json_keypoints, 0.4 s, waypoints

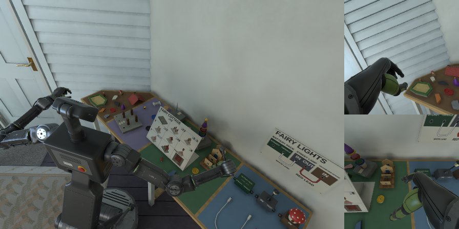R 275 -736 1044, 20 50 -84, 64 -72 -28, 96, tips 15 -12 123, 24 106 124, 7 106 125, -10 40 66, -22 39 60. L 454 415 1122, 66 -13 -74, -74 -27 -61, 7, tips 15 -31 124, 15 -63 126, 6 -43 74, -10 -40 66, -22 -39 59. Base. Camera -446 -582 2102, 70 16 -70, 29 -95 7
{"right": {"points": [251.0, -796.4, 1144.7, 237.6, -694.3, 1060.1, 311.8, -777.3, 1027.7], "thumb": [14.6, -12.2, 122.9], "index": [23.6, 106.0, 124.2], "middle": [6.6, 106.1, 125.5], "ring": [-9.8, 40.1, 65.8], "little": [-21.7, 39.0, 59.5]}, "left": {"points": [374.8, 430.4, 1211.5, 443.6, 411.1, 1114.1, 464.0, 418.6, 1130.8], "thumb": [15.2, -30.8, 124.0], "index": [15.5, -63.0, 125.7], "middle": [6.3, -43.2, 74.1], "ring": [-10.0, -40.1, 66.2], "little": [-21.7, -39.1, 59.3]}, "base": [0.0, 0.0, 0.000]}

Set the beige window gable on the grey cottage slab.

{"right": {"points": [240.0, -796.8, 1145.3, 227.4, -694.5, 1060.9, 301.7, -777.4, 1028.9], "thumb": [14.6, -12.7, 123.5], "index": [23.7, 106.0, 124.4], "middle": [6.7, 106.3, 125.5], "little": [-21.5, 39.1, 59.4]}, "left": {"points": [363.3, 428.1, 1215.4, 433.1, 409.0, 1118.7, 452.9, 416.3, 1135.3], "thumb": [15.3, -30.6, 123.8], "index": [15.9, -63.5, 124.8], "middle": [6.3, -43.2, 74.2], "ring": [-10.0, -40.2, 66.4], "little": [-21.4, -38.8, 58.7]}, "base": [4.5, -78.6, 0.187]}
